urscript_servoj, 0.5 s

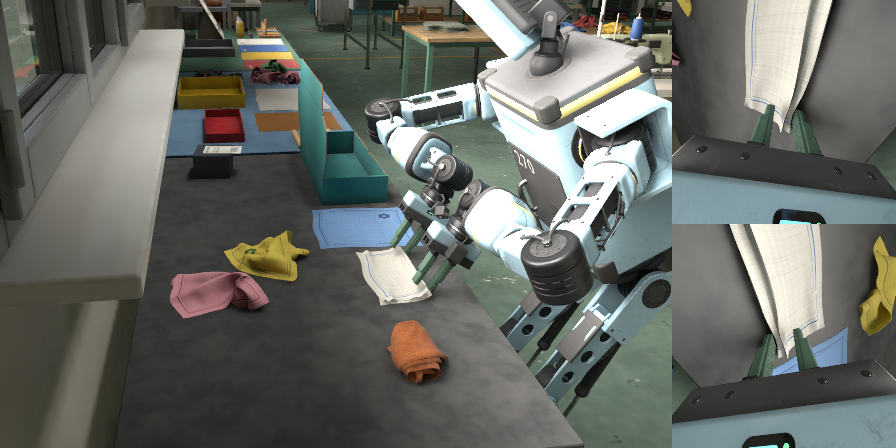R joints 105 17 -104 126 40 -96 23, 410 -27 28, 54 0 -84, 84 -1 54, 27. L joints 91 45 -90 140 31 -94 2, 409 158 30, 53 0 -85, -85 1 -53, 27. Torso joints 396. Base. Camera 837 1381 710, -17 -90 -40, -98 18 2
servoj([1.8397, 0.2912, -1.8135, 2.1946, 0.7010, -1.6687, 0.3947]) # right
rq_move(193) # right
servoj([1.5811, 0.7852, -1.5778, 2.4357, 0.5342, -1.6382, 0.0320]) # left
rq_move(193) # left
set_torso([0.396])
set_base([0.000, 0.000, 0.0000])

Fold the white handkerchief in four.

servoj([1.8687, 0.3093, -1.7404, 2.2024, 0.8391, -1.6634, 0.3540]) # right
rq_move(134) # right
servoj([1.6232, 0.7870, -1.5112, 2.4423, 0.7067, -1.6591, 0.0113]) # left
rq_move(134) # left
set_base([0.000, 0.000, 0.0001])
